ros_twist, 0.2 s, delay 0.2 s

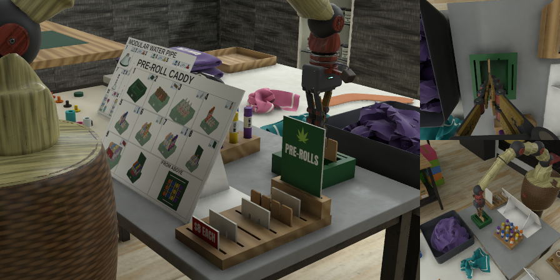R 756 121 101, 0 0 -100, -98 -22 0, 3. Base. Camera -61 -1024 598, 39 85 -35, 91 -42 0

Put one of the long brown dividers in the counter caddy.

twist: {linear: {x: 0.000, y: 0.001, z: -0.012}, angular: {x: 0.00, y: 0.00, z: 0.00}}
gripper: {position: 0.000}
cmd_vel: {linear: {x: 0.000, y: 0.000}, angular: {z: 0.00}}
